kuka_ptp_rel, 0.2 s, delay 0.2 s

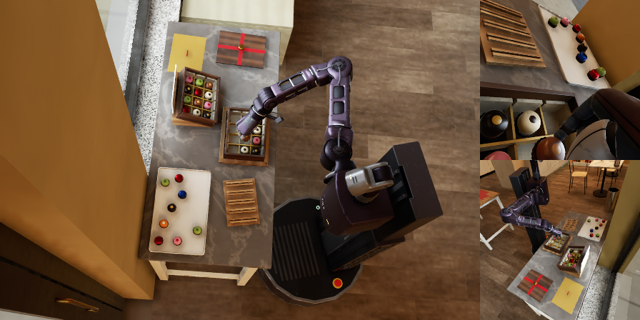R joints 86 113 -103 124 98 -40 -28, 303 -376 883, 0 0 -100, 86 50 0, 13, tips 12 22 105, 12 57 105, 6 37 58, -8 35 51, -18 34 46. Torso joints 624. Base. Camera 610 319 2683, -14 -32 -94, -98 20 8

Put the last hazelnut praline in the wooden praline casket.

PTP_REL {A1 -0.66, A2 -0.75, A3 -1.65, A4 -0.53, A5 -0.61, A6 2.17, A7 -0.26}
GRIP(0.0)
SET_thumb({thumb_x -0.4, thumb_y -3.4, thumb_z 0.6})
SET_index({index_x -0.5, index_y 3.2, index_z 0.5})
